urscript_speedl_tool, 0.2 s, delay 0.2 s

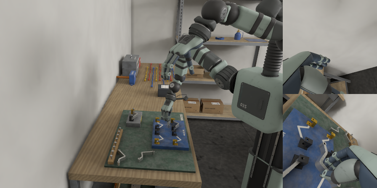R 169 662 1229, 0 100 0, -55 0 -83, 3, tips 13 32 105, 20 48 105, 5 47 106, -8 37 47. L 114 198 658, 0 100 0, 90 0 43, 81, tips 13 10 103, 18 -89 104, 3 -89 105, -11 -90 102. Base. Camera 1613, 1 38 93, 100 -2 0

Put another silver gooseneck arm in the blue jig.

speedl(in_tool([0.089, 0.147, 0.009, 0.01, 0.00, 0.71]), a=5) # right
rq_move(255) # right
set_thumb([0.000, 0.000, 0.000]) # right
set_index([0.000, 0.000, 0.000]) # right
set_middle([0.000, 0.000, 0.000]) # right
set_ring([0.000, 0.000, 0.000]) # right
speedl(in_tool([0.000, 0.000, 0.000, 0.00, 0.00, 0.00]), a=5) # left
rq_move(0) # left
set_thumb([0.000, 0.000, 0.000]) # left
set_index([0.000, 0.000, 0.000]) # left
set_middle([0.000, 0.000, 0.000]) # left
set_ring([0.000, 0.000, 0.000]) # left
set_base([0.000, 0.000, 0.00])
